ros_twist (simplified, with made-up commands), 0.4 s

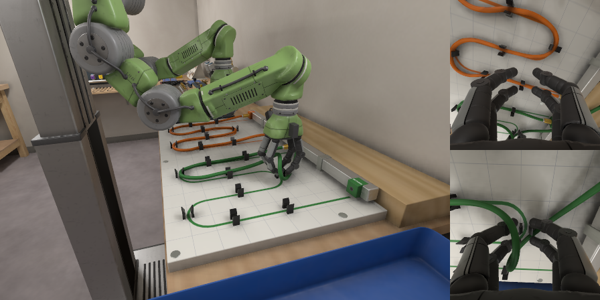R 436 -304 -7, -2 0 -100, 100 4 -2, 18, tips 19 -19 145, 18 15 145, -18 15 145, -18 -15 145. L 380 29 74, 0 0 -100, 97 26 0, 24, tips 19 20 147, 18 -20 146, -18 -20 147, -18 20 147. Base. Camera 150 -815 299, 24 89 -40, 96 -27 -3

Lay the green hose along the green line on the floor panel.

right_twist: {linear: {x: -0.018, y: -0.030, z: 0.026}, angular: {x: 0.03, y: 0.02, z: 0.29}}
right_gripper: {position: 0.033}
right_thumb: {thumb_x: 0.000, thumb_y: -0.004, thumb_z: 0.002}
right_index: {index_x: 0.000, index_y: 0.000, index_z: 0.000}
right_middle: {middle_x: 0.000, middle_y: 0.000, middle_z: 0.000}
right_ring: {ring_x: 0.000, ring_y: 0.000, ring_z: 0.000}
left_twist: {linear: {x: -0.001, y: 0.000, z: 0.000}, angular: {x: 0.00, y: 0.00, z: 0.00}}
left_gripper: {position: 0.024}
left_thumb: {thumb_x: 0.000, thumb_y: 0.000, thumb_z: 0.000}
left_index: {index_x: 0.000, index_y: 0.000, index_z: 0.000}
left_middle: {middle_x: 0.000, middle_y: 0.000, middle_z: 0.000}
left_ring: {ring_x: 0.000, ring_y: 0.000, ring_z: 0.000}
cmd_vel: {linear: {x: 0.000, y: 0.000}, angular: {z: 0.000}}
